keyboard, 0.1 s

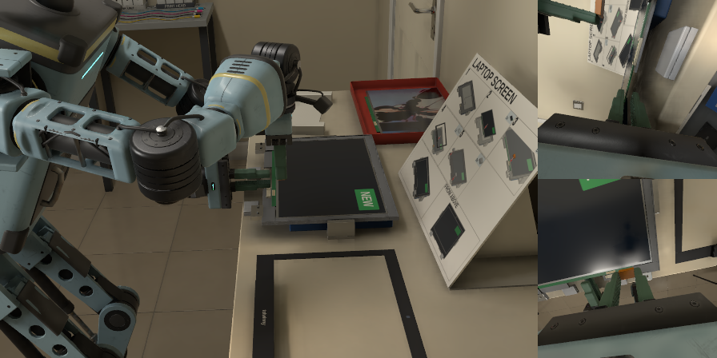R -6 547 1123, 0 100 0, -1 0 -100, 25. L -42 625 1239, 100 0 -1, 0 100 0, 13. Base. Camera 657, -2 45 89, 100 5 0

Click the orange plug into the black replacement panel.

R> a6 f12 w13 x25 L> a16 r4 w3
